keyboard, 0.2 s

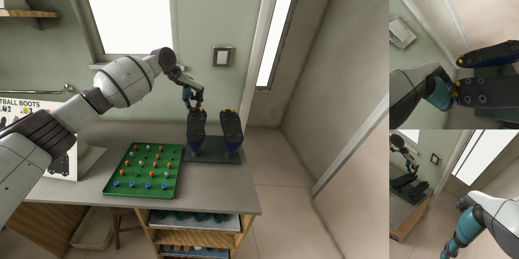R 449 45 202, 0 100 0, 5 0 100, 119, tips 21 -14 152, 30 130 154, 6 130 155. L -6 344 659, 1 100 1, -90 1 -43, 2, tips 22 -43 153, 25 -74 155, 9 -55 78. Base. Head 3 36. Camera 514, 0 59 81, 100 0 0

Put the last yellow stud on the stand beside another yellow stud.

L> thumb -1 5 1 index 0 -5 1
